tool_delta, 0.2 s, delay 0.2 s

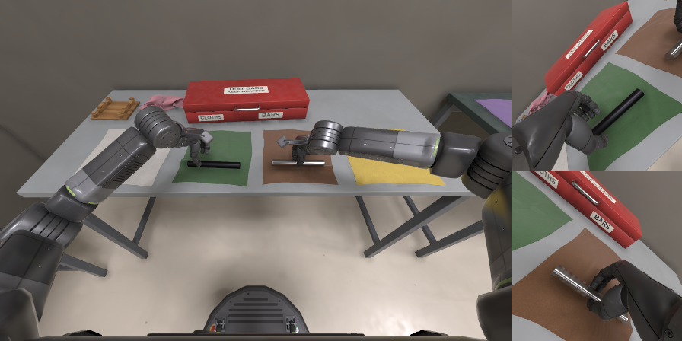R 152 508 464, -1 100 0, -3 0 100, 18, tips 15 29 124, 24 63 125, 7 62 125, -10 43 56, -22 42 51. L -179 459 439, 0 100 0, -21 0 -98, 40, tips 15 -19 124, 21 -74 125, 4 -75 125, -12 -75 122, -27 -76 109. Base. Head 0 49. Camera 1395, 0 77 64, 100 0 0

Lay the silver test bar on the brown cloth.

R500500503500500500485t503526490i498488496m498488494r500499500l501499500 L500500500500500500501t499500500i500499500m500500500r500500500l500500500 B500500500
